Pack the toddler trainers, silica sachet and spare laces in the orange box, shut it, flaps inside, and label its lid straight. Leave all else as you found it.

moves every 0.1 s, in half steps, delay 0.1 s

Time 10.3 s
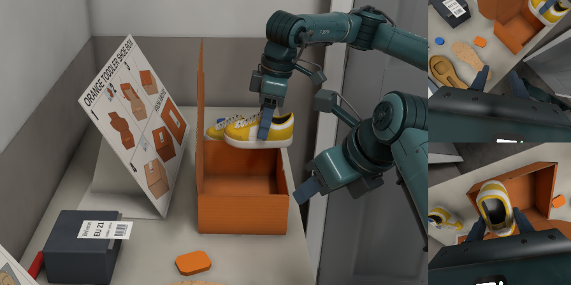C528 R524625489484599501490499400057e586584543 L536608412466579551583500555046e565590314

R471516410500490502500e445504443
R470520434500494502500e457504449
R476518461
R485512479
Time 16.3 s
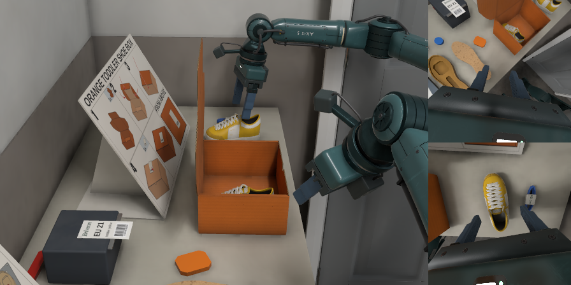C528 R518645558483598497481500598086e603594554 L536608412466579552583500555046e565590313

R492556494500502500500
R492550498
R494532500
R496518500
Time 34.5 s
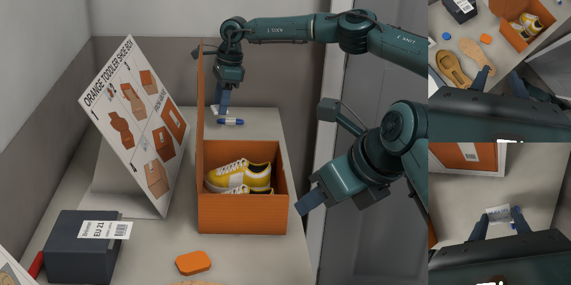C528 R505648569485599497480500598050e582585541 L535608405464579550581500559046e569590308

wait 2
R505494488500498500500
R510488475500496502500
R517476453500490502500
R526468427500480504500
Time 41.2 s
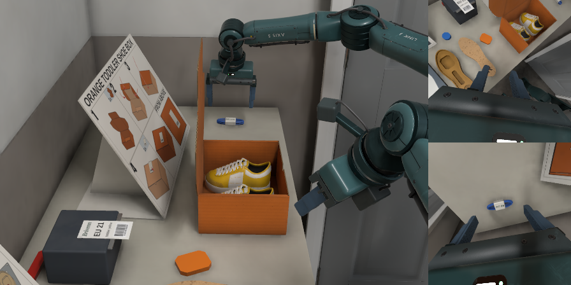C528 R513649577502597525400500509100e583583542 L535608405464579550581500559046e569590308

R498512504502500500500
hold
hold
R500512504
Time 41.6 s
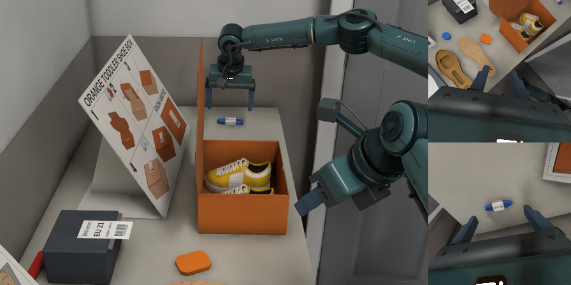C528 R513651578502597526400500509100e582585541 L535608405464579550581500559046e569590308

R502524508
R501540510500498500500
R501548512
R503542512
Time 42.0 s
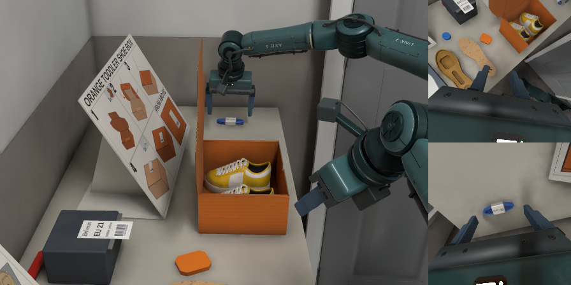C528 R513657579502597526400500508100e582588541 L535608405464579550581500559046e569590308

R501530510500500500466
R500516504
hold
R500500500
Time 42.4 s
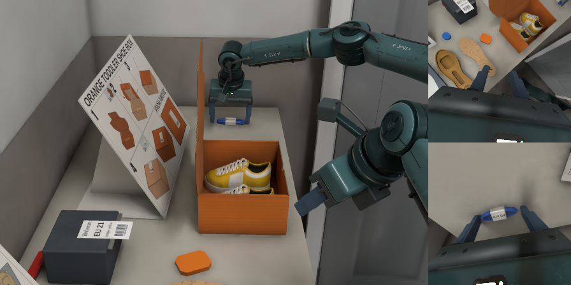C528 R513663581502597526400500508083e580592540 L535608405464579550581500559046e569590308

hold
R500500502
hold
hold
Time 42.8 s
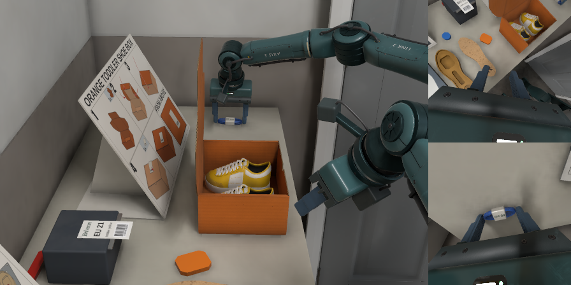C528 R513662581502597526400500508069e580592540 L535608405464579550581500559046e569590308

R500494500
R500482498
R502464492
R503448482
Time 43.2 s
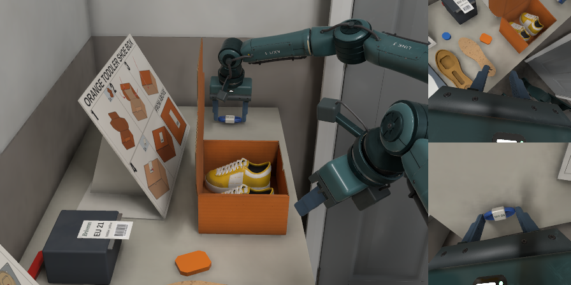C528 R513659580502597526400500508067e581590541 L535608405464579550581500559046e569590308

R505436458
R506432432498498500500
R507436408
R510446394496500500500
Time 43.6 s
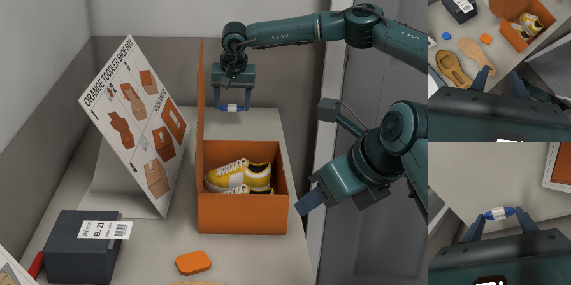C528 R514646570501597526400499507067e586583544 L535608405464579550581500559046e569590308

R511458386496500498500
R511466382494498498500
R509472376494498500500e497474490
R512476374494498500500e491474485
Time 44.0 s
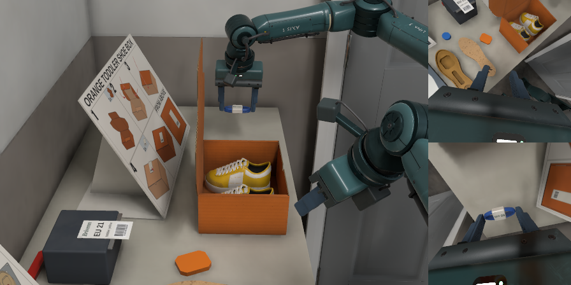C528 R516637542501597523400499506067e589575544 L535608405464579550581500559046e569590308

R511480376492498498500e485478481
R510484374492498500500e477482477
R510490374492498500500e470484470
R507492376492498500500e466484466
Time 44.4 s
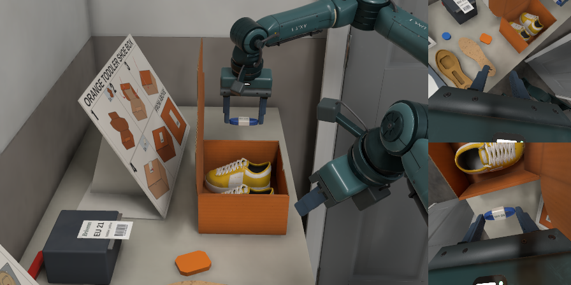C528 R518633519500598519400499505067e586571541 L535608405464579550581500559046e569590308

R505498380494498500500
R505506388494498500500
R502512406
R500514428
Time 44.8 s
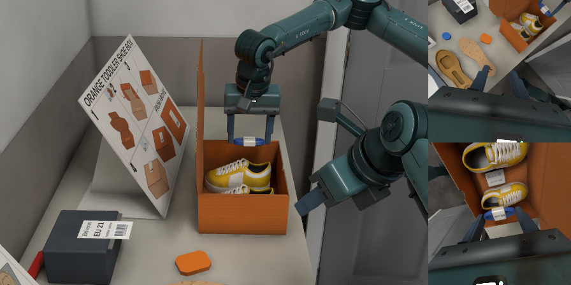C528 R519634491500599515400499503067e576569531 L535608405464579550581500559046e569590308

R501512454
R501510476
R501506490
R498502498498500500500
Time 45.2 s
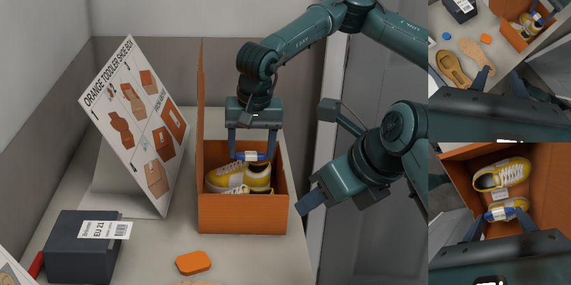C528 R519636485500599514400499503067e573569527 L535608405464579550581500559046e569590308

hold
hold
hold
hold
R498512498
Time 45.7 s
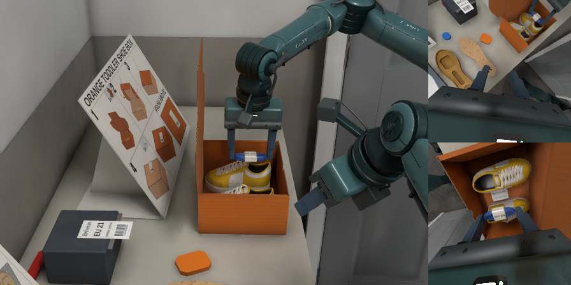C528 R518636485500599513400500503067e573569527 L535608405464579550581500559046e569590308

R496526498500498498500
R494546496
R494562496e487520491
R496572498
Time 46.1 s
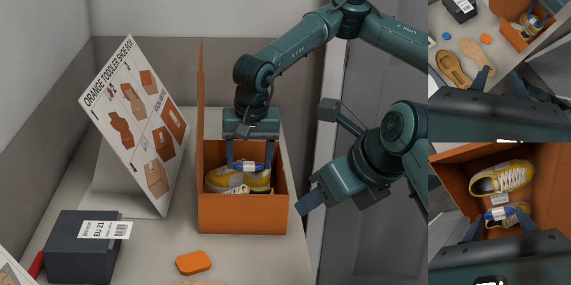C528 R518643484501599514400501502067e572572527 L535608405464579550581500559046e569590308

R498572500
R500558500
R500538500500502500516
R500520500
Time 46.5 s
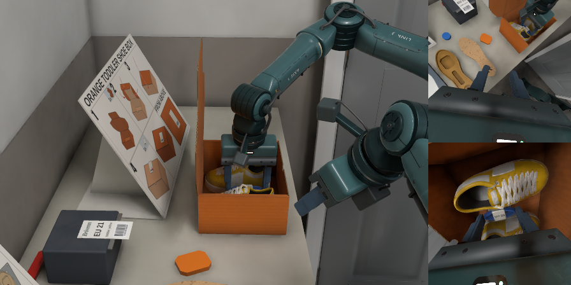C528 R517658484501599514400501503072e569578525 L535608405464579550581500559046e569590308

R500510500
hold
hold
hold
R500488500 L490500507
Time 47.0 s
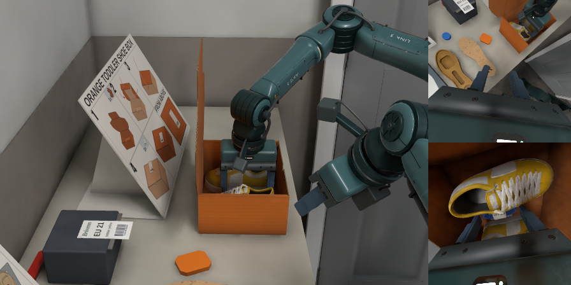C528 R517659484501599514400501503083e568579525 L535608405464579550581500559046e569590308

R500472500 L477498517
R500448500 L456496535500502500500
R502426502 L435496552
R500406508494504502500 L416494565500504500500
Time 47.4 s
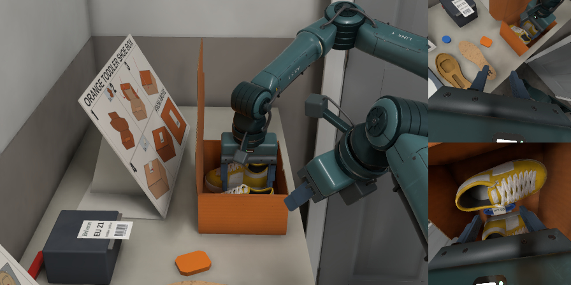C528 R517653484501599514400501503083e569576525 L530608409464579550581500559046e564590312

R499398520488510503463e535458524 L408494571500504500500
R495402542476520505500 L408492573500504502500
R492412564466530506500 L412492569500504502500
R489426583457536509500 L426494560
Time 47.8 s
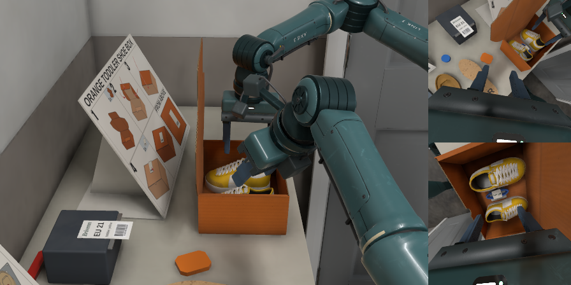C528 R517632488499600504401499511070e577569531 L511606423466579551583499556046e551590329

R484438593453536513500 L443496545
R482450601451536517500 L462496526502500502500
R478460605453534519500 L479496513
R470466602457530519500 L492498506
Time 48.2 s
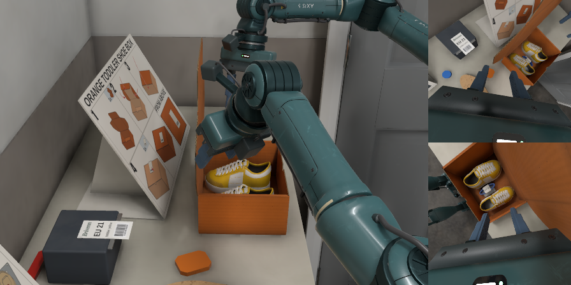C528 R514618508486595472408498538046e593574546 L498605433467579551584499555046e545589341

R460466596463526518500 L498500502
R451472575471520516500
R447478551479516513500e479502491
R456486527490508507500e473494484
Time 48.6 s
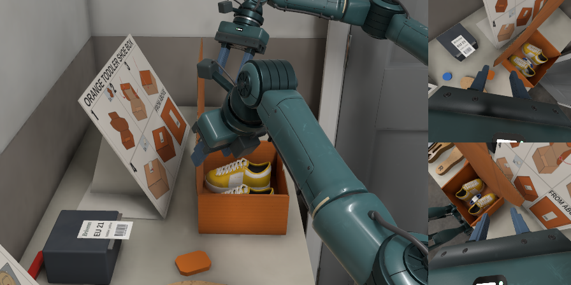C528 R506611528467581451417500556046e598580551 L497605434466579552584500555046e545589342

R471492512496504504500
R486496503498502502500
hold
R500500500
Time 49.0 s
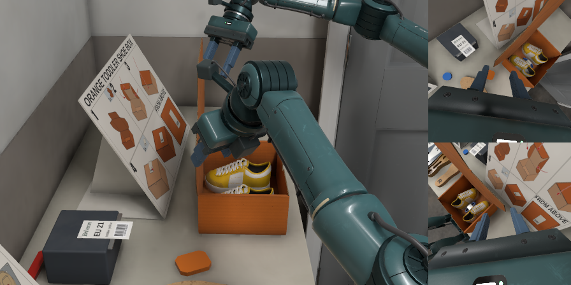C528 R499609532462577448420500559046e594579548 L497605434466579552584500555046e545589342

hold
R500502500 L500502502
R494514494 L496512508
R489528487 L489526515498502500500
R481542477 L482542527
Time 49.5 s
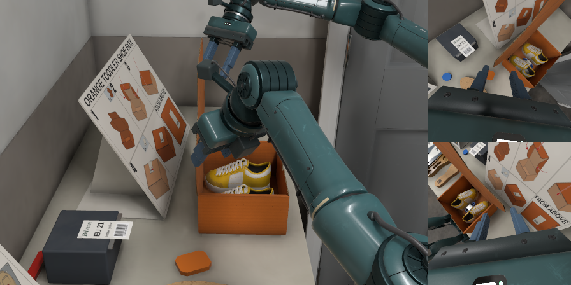C528 R499610532462577448420500560046e593580548 L497606435466579552584500555046e545590342

R480550469500504500500 L482548535500498500500
R490542467500512500500 L492542532500490500500
R504528474500520500500 L506528526500480500500
R519514481500536500500 L521512519500464502500
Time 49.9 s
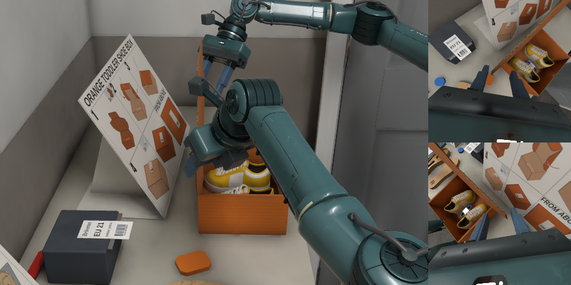C528 R496620526460577450422500563046e593583548 L494615441465579550582500557046e543593348

R527506488500552500500 L529504516500448502500
R529502488498558500500 L531500514500442500500
R527500488498560500495 L529500514500440500496
R525500483498558498500 L527500518500440500500
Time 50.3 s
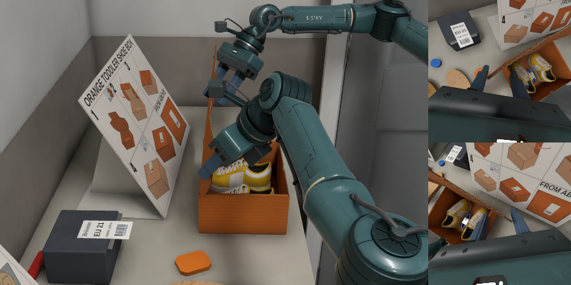C528 R501622523443577470453499588046e607582554 L500617445448579533554500584046e541589356

R525500479498556498489e516480501 L527498522500444500487
R521502477498552498500e502476496 L525500524500448500500
R520502473500544500492 L525500526500456500491
R518502471500536500500 L522500527500468500500
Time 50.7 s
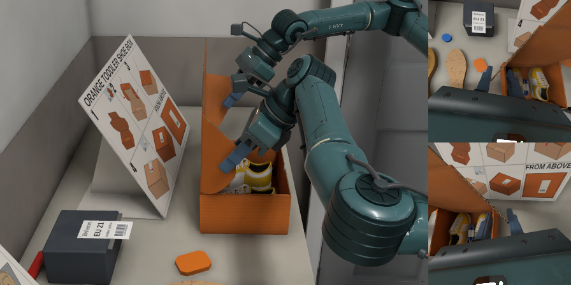C528 R506621519436576492487500599032e609579555 L505617449440579512520500598031e541586368

R516502469500530498495 L518500527500478500475
R512502465500522498500 L512500529500486500500
R508502464498516498500 L508500529500492500500
R504504472498510500500 L507500522500496502500
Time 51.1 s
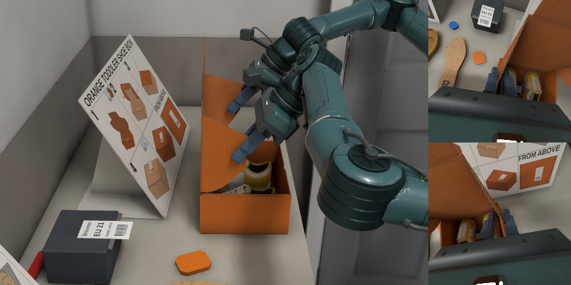C528 R509621512435576506509499600021e605575552 L509617455438579501502500600007e542584380

R503504482500506500500 L505502514500498504500
R509508490500504502500 L510506509499500510500
R514512497498502504500 L514512503499502516500
R520522499498500506500 L520520501500502528500
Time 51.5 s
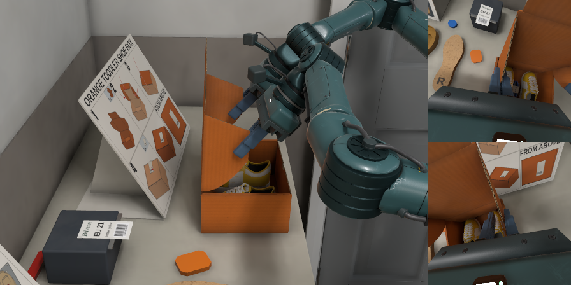C528 R510622508436576510515500599021e602574551 L510618458436576499499500600001e543584384

R526532500498500508500 L524530499502502538500
R528540498496500508500 L528538500501502544500e505494518
R528544498495498510500 L528542500501500546500e512476535
R526542500495498510500 L524540499501500542500e517472547
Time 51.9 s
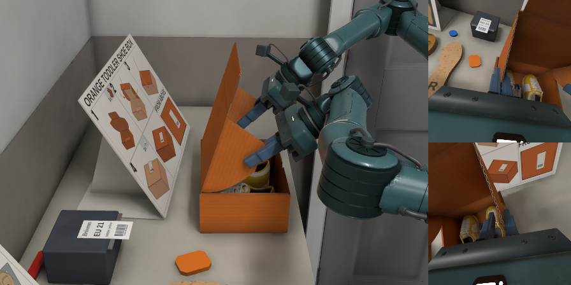C528 R515628507432572508515503599021e607579554 L515623458417556501500499600001e543584385

R526532500496498508500 L518536499502500534500e521474551
R532506498 L512526501503500520500e518480539
R542480497498500500540 L506516500501500510500e511490523
R553454493492504496540
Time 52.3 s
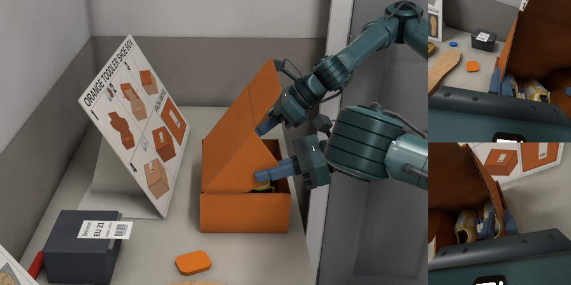C528 R522635507427569505513507599021e614584557 L519630458405530501500498600001e547578396

R560434494485510489540
R561418492475518478500
R559406487466526472500
R549396485460538468500e491450489
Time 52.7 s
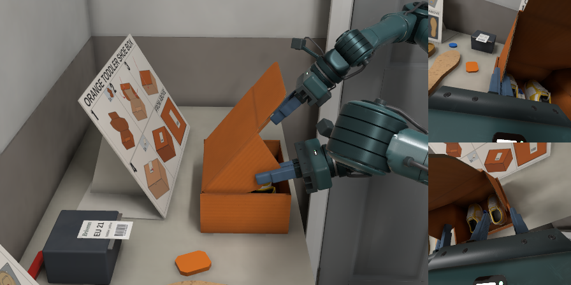C528 R534621506433574502522516596049e623585558 L519631458404527501501498600001e548578397

R535390484458546463500e473430482
R509388481460556464500
R479396477464562466500
R445414475470568468500
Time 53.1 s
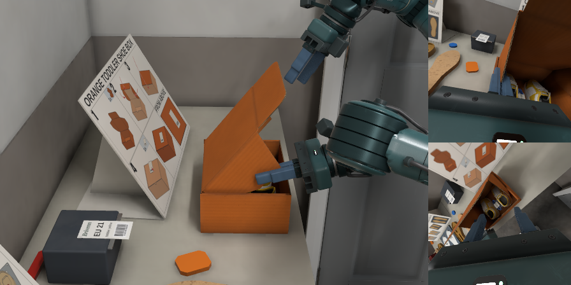C528 R541598502453588497557534575062e618572555 L519631458404527501501498600001e548578397

R419436473474572470500
R405462472480570473500e407432418
R405484474487562477500e413448415
R423510475493550484500
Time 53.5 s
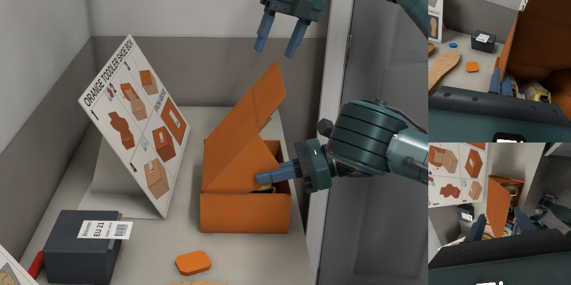C528 R526584497472596498592527528062e599555540 L519631458404527501501498600001e548578397

R443530479495538488500
R465532486496524494500
R483524491498512498500
R494512496
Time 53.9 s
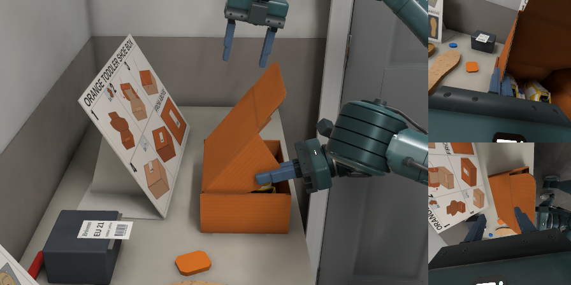C528 R513588492482598500598518499062e586552529 L519631458404527501501498600001e548578397

hold
R500500500500500500500
hold
R502500500
R512504501
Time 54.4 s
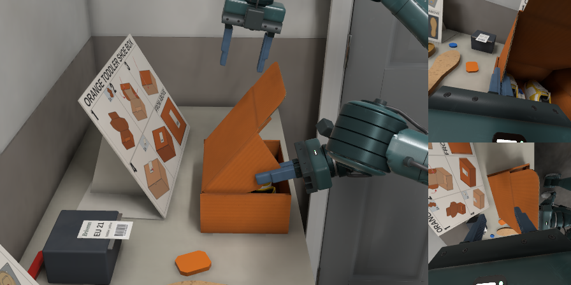C528 R512589492482598501598518497062e585552528 L519631458404527501501498600001e548578397

R524508501
R536518502
R544530501500500496500
R542542501500500492500
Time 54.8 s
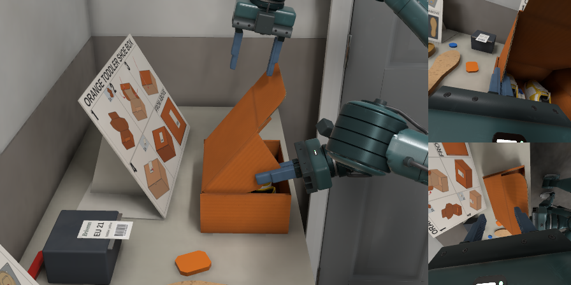C528 R518592492482598501598518497062e589553532 L519631458404527501501498600001e548578397

R534550500499500488500
R522558501499500488500
R512562501501500488500
R500560500501500488500
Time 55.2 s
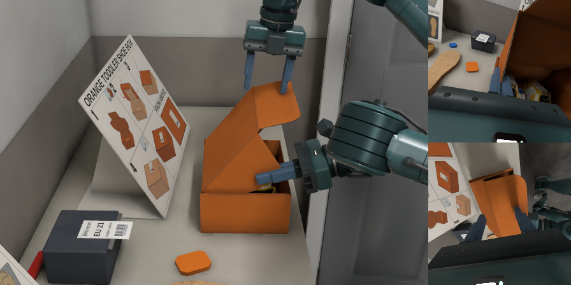C528 R525603492490600500599510497062e591556536 L519631458404527501501498600001e548578397

R488558501499500488500 L500502500500500496500
R480550501498500492500
R474542500500500496500e479508487
R476538501
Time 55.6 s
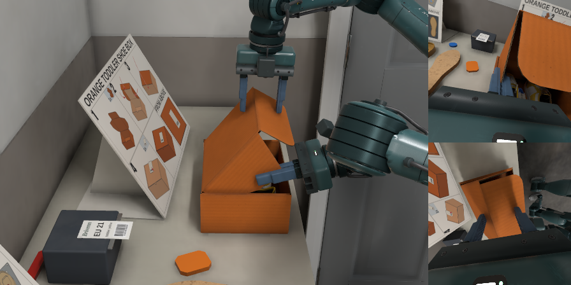C528 R523614492497600500600503497062e586560535 L519631458404528501501499600001e548578397

R480530501 L500500500
R486520501
R492514502500498502500 L500500500500500498525
hold
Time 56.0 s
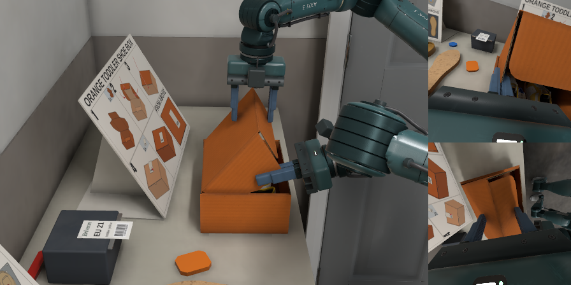C528 R519618492498600500600502497062e583562533 L519631458404528501501498600001e548578397

R500504500500500500500
hold
hold
hold
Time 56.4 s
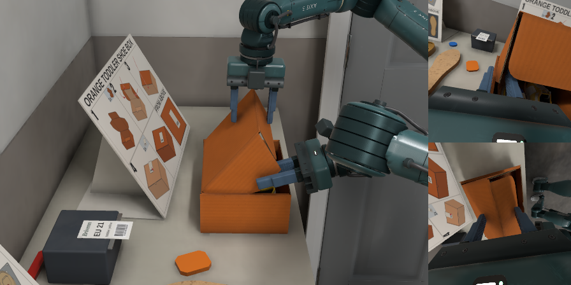C528 R519619492497600500600503497062e583562534 L519631458404529501501498600026e548578397

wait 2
L516494499
L536488498
R500502500500500502500 L560480498502500498500e519470523
R504506500500500506500 L574472494504498496500e528450530
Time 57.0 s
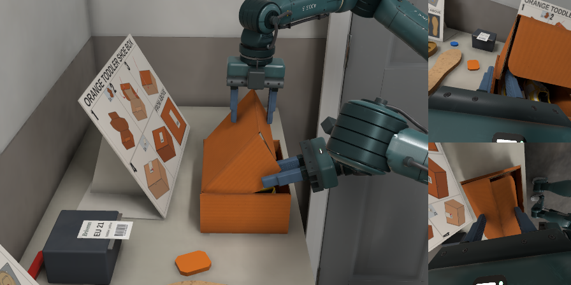C528 R519619492497600500600503497062e583562534 L523630458404529501501498600026e548577398

R510514501501502514500 L560464476510494493500e524438505
R514520501501502522500 L527462454519488485500e510434467
R518530501500502530500 L480470439531484476500e497434422
R520536501502500536500 L442480432544480471510e479460383
